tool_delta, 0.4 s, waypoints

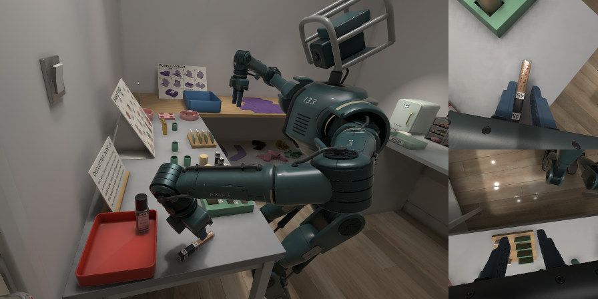R 91 273 1111, 0 100 0, 37 0 -93, 42. L -18 448 435, 29 90 31, 73 0 -68, 23. Base. Camera 1305, 5 43 90, 99 -11 0

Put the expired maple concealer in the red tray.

R500500500 L483500536500500500500 B500500500
